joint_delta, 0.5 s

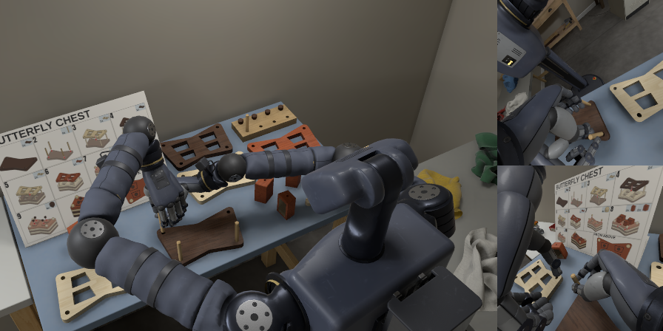R joints 66 17 -75 91 57 -38 77, 549 162 87, -22 75 -62, 96 26 -2, 0, tips 15 35 125, 16 55 126, 7 44 67, -10 41 59, -21 40 54. L joints 100 31 -96 78 121 -110 -129, 506 181 139, 12 0 -99, 99 0 12, 31, tips 15 -24 124, 21 -70 125, 4 -70 125, -12 -71 122, -27 -72 109. Torso joints 673. Base. Camera -297 500 1147, 57 -42 -71, -58 -81 1

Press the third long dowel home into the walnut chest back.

R486502496496484518496500t501507498i501492498m500500500r500500500l500500500 L506457453449511530469499t500500500m500500500r500500500l500500500 B500500500
